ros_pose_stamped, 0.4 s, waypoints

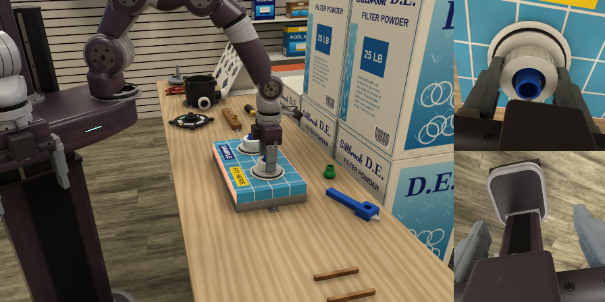R 326 -126 1081, 0 0 -100, 0 -100 0, 94. L 352 466 914, 0 -1 -100, -82 57 0, 56. Base. Camera 926 -247 1399, -65 62 -44, 70 71 -3
right_pose: {position: {x: 0.3263, y: -0.1255, z: 1.0810}, orientation: {x: 1.000, y: 0.000, z: -0.001, w: 0.001}}
right_gripper: {position: 0.0940}
left_pose: {position: {x: 0.3520, y: 0.4663, z: 0.9137}, orientation: {x: 0.465, y: -0.885, z: 0.002, w: 0.002}}
left_gripper: {position: 0.0564}
base: {forward: 0.0000, left: 0.0000, turn_left: 0.000}

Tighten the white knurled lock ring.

right_pose: {position: {x: 0.3262, y: -0.1255, z: 1.0810}, orientation: {x: 1.000, y: 0.000, z: 0.000, w: 0.001}}
left_pose: {position: {x: 0.3521, y: 0.4661, z: 0.9146}, orientation: {x: 0.465, y: -0.885, z: 0.003, w: 0.003}}
left_gripper: {position: 0.0760}
base: {forward: -0.0001, left: 0.0000, turn_left: 0.000}
